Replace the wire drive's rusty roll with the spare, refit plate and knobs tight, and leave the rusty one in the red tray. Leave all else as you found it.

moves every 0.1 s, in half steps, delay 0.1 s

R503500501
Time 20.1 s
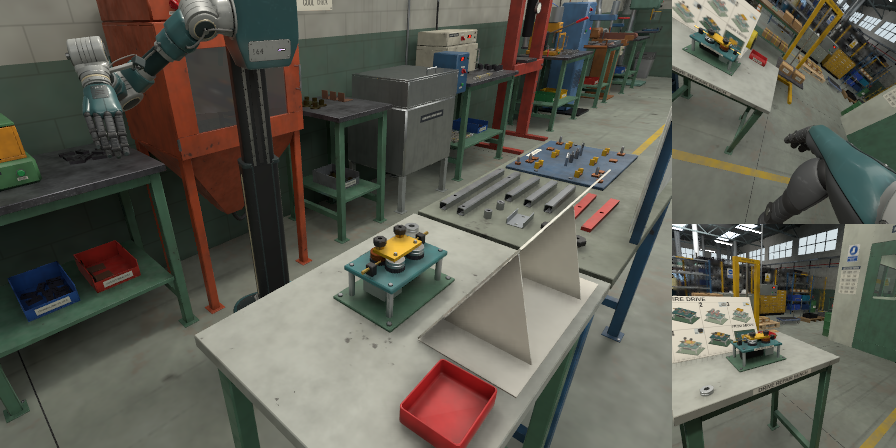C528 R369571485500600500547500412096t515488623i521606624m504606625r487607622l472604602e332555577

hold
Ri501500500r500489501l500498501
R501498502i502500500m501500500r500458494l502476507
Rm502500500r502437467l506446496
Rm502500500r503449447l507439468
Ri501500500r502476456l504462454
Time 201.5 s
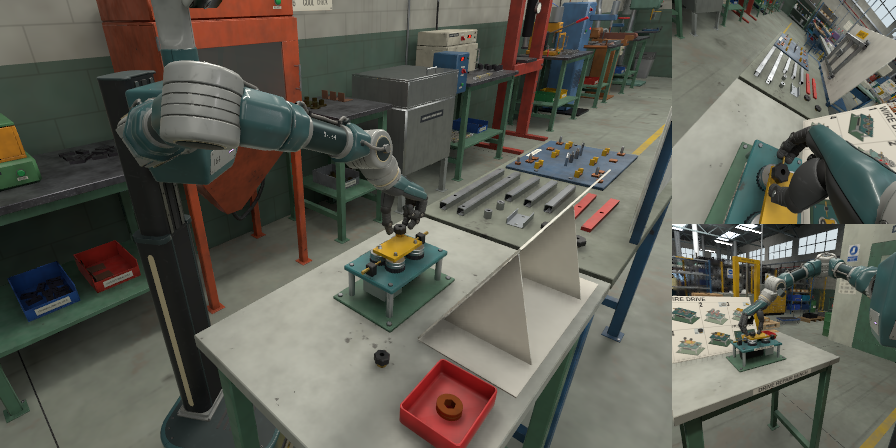C528 R531608447500600500580500560037t515521625i524573626m506572625r490541566l478540559e455530381

R500500500500428500500e510604484
R499498503500420500500e522602501
R497500503500410500500
R497500503501396497500
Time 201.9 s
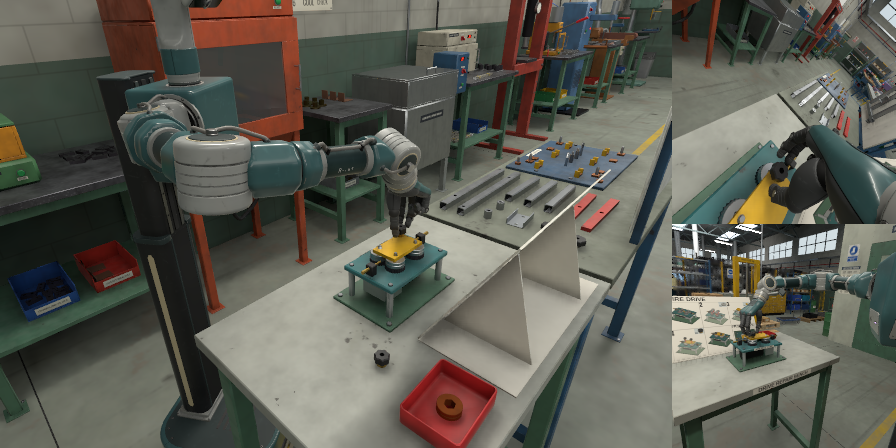C528 R531608447500600499539501592037t515521625i524573626m506572625r490541566l478540559e456549377

R499498503501386497500
R499500503500382500500
R499500503500380500500e580504589
R499500503499380498500e576488595
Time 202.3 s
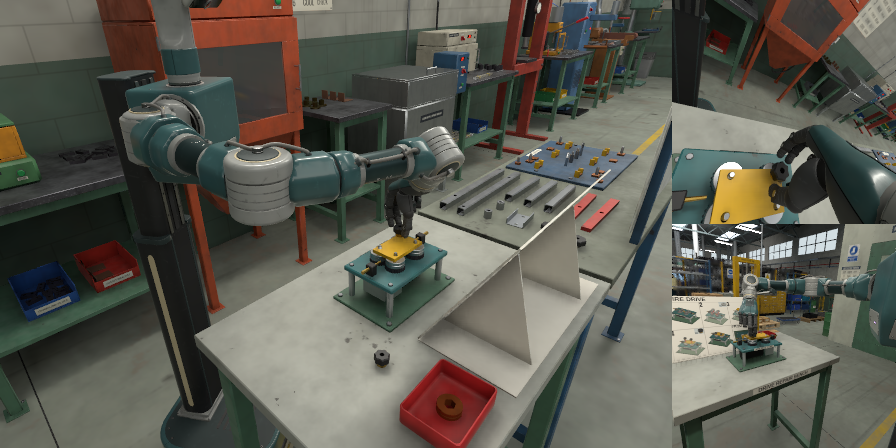C528 R531608447500600500462500593037t515521625i524573626m506572625r490541566l478540559e469558388

R499496503499380498500
R499498503497382499500e558480592
R499500503497382499500
R500498500497382497500
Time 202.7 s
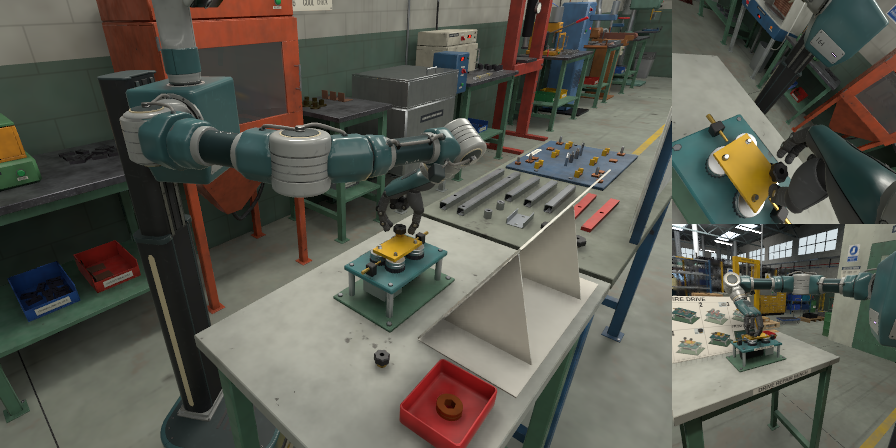C528 R531608447500600501406499534037t515521625i524573626m506572625r490541566l478540559e482556406

R498500501497384497500e519442557
R499496498497392497500e513438543
R499496498497420499500
R498498501498460501500
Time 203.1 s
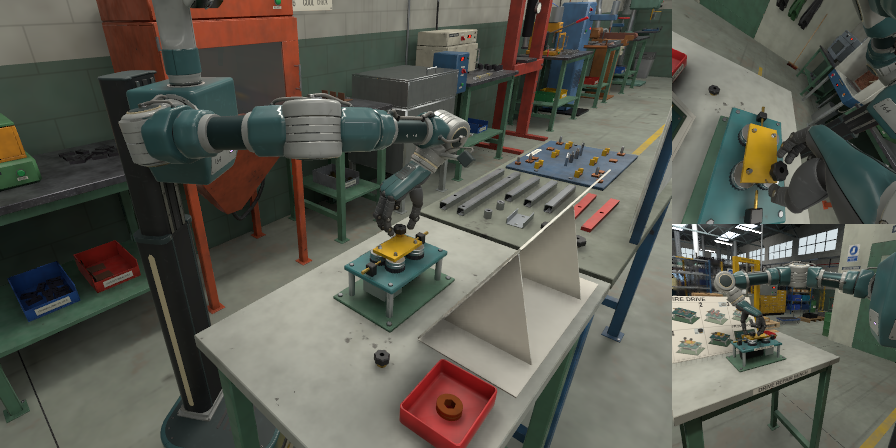C528 R531608447500600500409500458037t515521625i524573626m506572625r490541566l478540559e486547417

hold
hold
R499498503499500498500
hold
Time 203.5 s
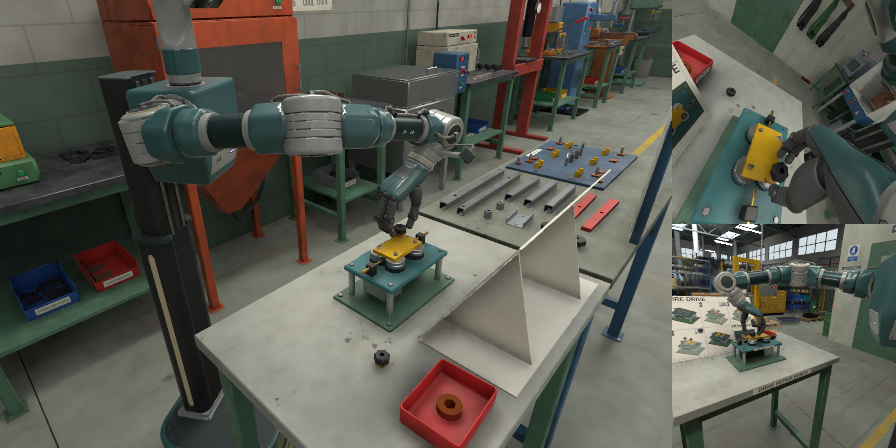C528 R531608447500600500414500449037t515521625i524573626m506572625r490541566l478540559e486545418

hold
Rt500506500i499494500m500495500
R498500501500502500500
R498500501500504500500i500494500m500495500
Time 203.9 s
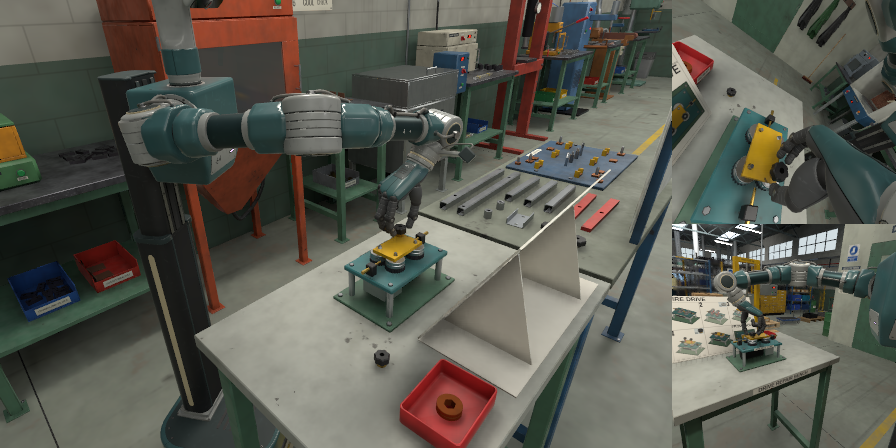C528 R531608447500600500414500449032t515523625i524570626m506570625r490541566l478540559e486545417

R499500503500506500500t500505500i500494500m500495500
R499500503500512500500t500505500i500494500m501495500
R497500503500522500500t500499500i500494500m501495500
R497500503500558500500t501504499i500497499m500498499e501510497
